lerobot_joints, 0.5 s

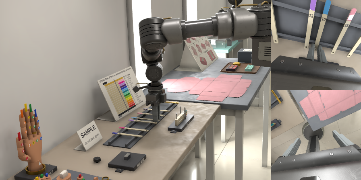R joints 139 18 -124 139 -46 20 -155, 356 -151 296, 0 0 -100, 0 -100 0, 110. L joints 89 40 -118 98 -61 -5 -19, 498 317 28, 0 0 -100, 23 -97 0, 11. Torso joints 765. Camera -532 1737 665, 60 -75 -28, -79 -61 -6
{"right_j1.pos": 139.2, "right_j2.pos": 17.5, "right_j3.pos": -123.5, "right_j4.pos": 138.5, "right_j5.pos": -45.6, "right_j6.pos": 20.5, "right_j7.pos": -154.9, "right_grip.pos": 100, "left_j1.pos": 88.7, "left_j2.pos": 39.8, "left_j3.pos": -118.4, "left_j4.pos": 98.4, "left_j5.pos": -61.2, "left_j6.pos": -5.0, "left_j7.pos": -19.0, "left_grip.pos": 10, "t1.pos": 764.6}

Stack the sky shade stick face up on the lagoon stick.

{"right_j1.pos": 139.3, "right_j2.pos": 17.5, "right_j3.pos": -123.5, "right_j4.pos": 138.6, "right_j5.pos": -45.6, "right_j6.pos": 20.5, "right_j7.pos": -154.8, "right_grip.pos": 100, "left_j1.pos": 92.9, "left_j2.pos": 41.3, "left_j3.pos": -119.0, "left_j4.pos": 103.9, "left_j5.pos": -63.2, "left_j6.pos": -4.0, "left_j7.pos": -31.0, "left_grip.pos": 0, "t1.pos": 764.6}
